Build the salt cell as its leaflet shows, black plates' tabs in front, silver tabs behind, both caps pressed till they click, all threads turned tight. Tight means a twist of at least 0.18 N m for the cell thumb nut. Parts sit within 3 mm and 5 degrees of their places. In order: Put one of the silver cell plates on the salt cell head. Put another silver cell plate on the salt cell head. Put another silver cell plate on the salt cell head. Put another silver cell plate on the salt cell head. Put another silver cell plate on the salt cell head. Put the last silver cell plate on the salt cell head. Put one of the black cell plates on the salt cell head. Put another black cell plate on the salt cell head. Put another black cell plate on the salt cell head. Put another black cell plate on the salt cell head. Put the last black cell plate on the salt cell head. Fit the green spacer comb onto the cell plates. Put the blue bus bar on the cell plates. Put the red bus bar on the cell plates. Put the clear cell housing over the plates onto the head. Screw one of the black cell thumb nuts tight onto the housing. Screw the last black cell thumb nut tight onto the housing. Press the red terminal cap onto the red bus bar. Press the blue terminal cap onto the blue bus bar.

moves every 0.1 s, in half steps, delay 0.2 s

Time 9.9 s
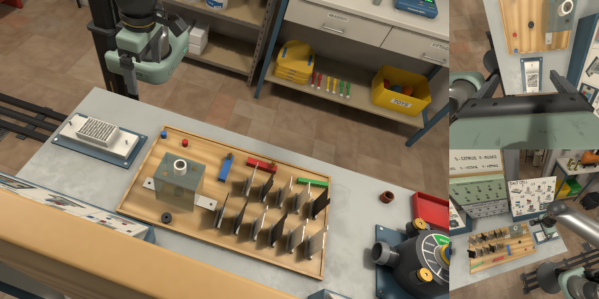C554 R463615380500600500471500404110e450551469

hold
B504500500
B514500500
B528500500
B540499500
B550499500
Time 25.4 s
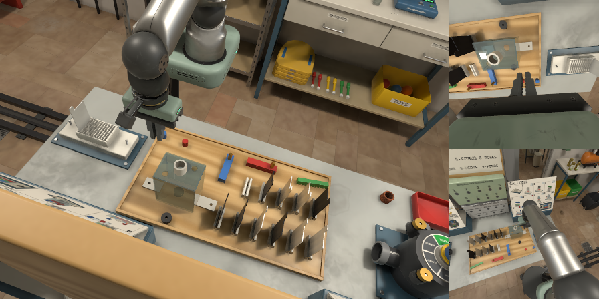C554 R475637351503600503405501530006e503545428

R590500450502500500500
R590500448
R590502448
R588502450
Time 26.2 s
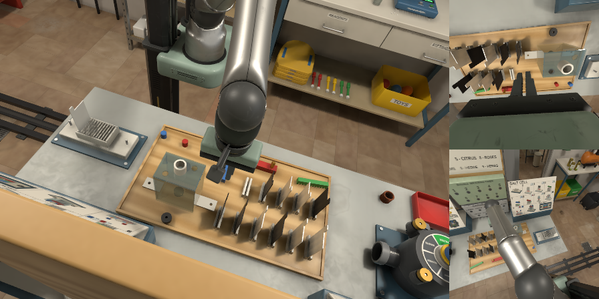C554 R515637328502600506404500528006e518559414

R573526458500500498500
R564536463
R551546471
R535548481500500500500
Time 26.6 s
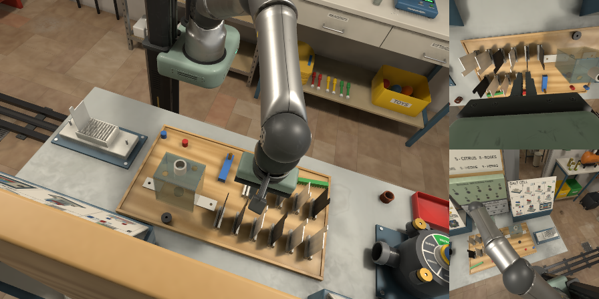C554 R531642318502600507404500528006e523572405

R520544489
R507530495
R502516498
hold
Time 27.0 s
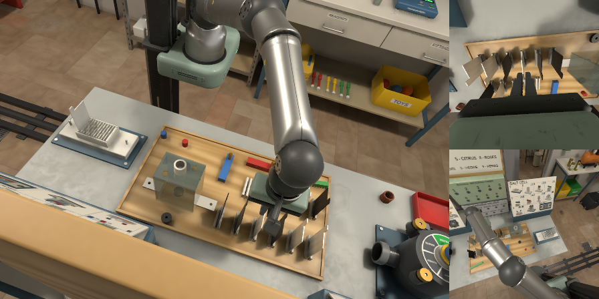C554 R538652314502600507404500528006e526582400

hold
hold
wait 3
R498500502
hold
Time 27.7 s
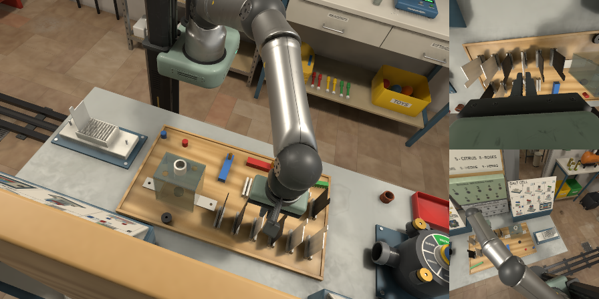C554 R538653314502600507404500528006e526583399

hold
hold
R498508500500500500516
R498516500
R498526500
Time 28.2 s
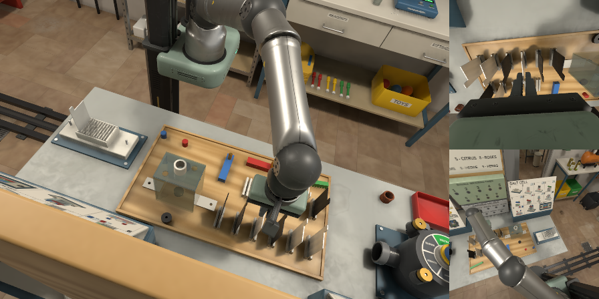C554 R538653314502600507404500528006e526582400

R498530500
R498532500
R498532498
R500526500
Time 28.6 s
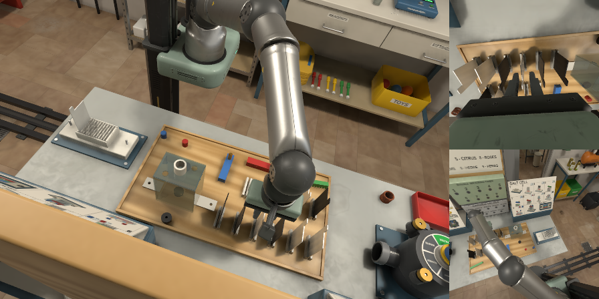C554 R537659314502600507404500528022e527583399

R500518500
hold
R500504500
hold
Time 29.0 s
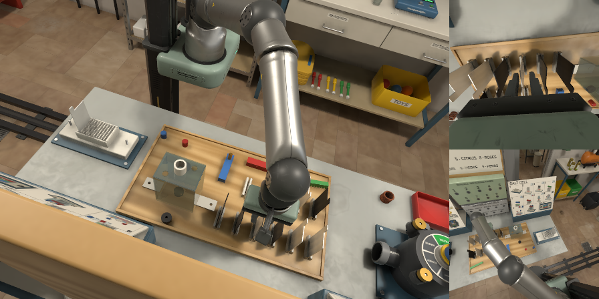C554 R537664314502600507404500528022e527585398

hold
R500500500500500500478
hold
hold
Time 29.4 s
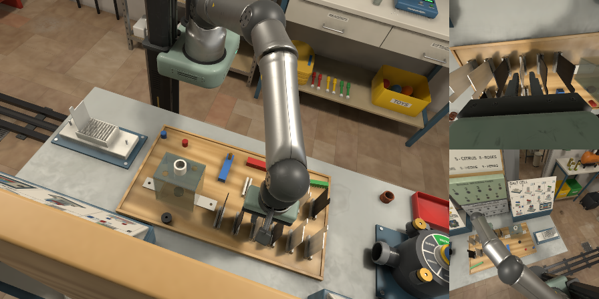C554 R537664314502600507404500528022e527586398

hold
R498498500
R498488500
R498476500
R500464502
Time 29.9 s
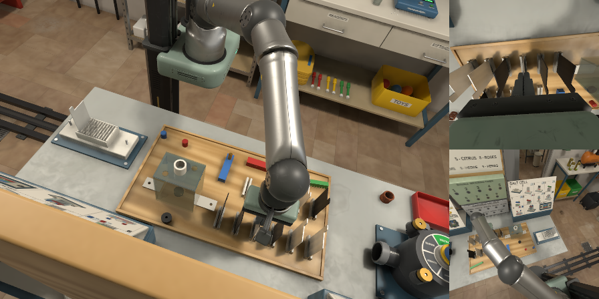C554 R537664314502600507404500528001e527585398

R500456502
R499442504
R497430506
R490414513500504500500
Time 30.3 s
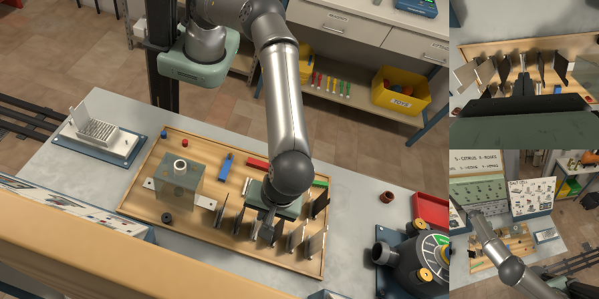C554 R537657314502600506404500528001e526583399

R483404518500510500500
R474404525500520500500
R461412531502528500500
R446424537502540500500
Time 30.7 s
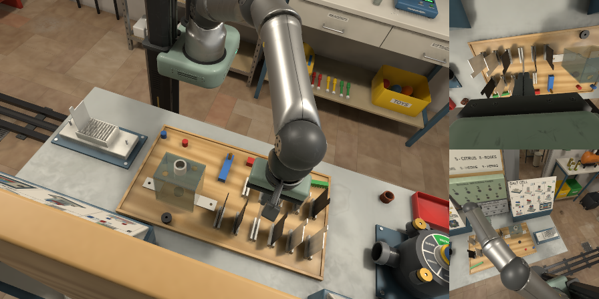C554 R535639317502600506405500532001e524575403

R431438543500550500500
R423454548500558500500
R416470551502562500500
R412488550502566500500
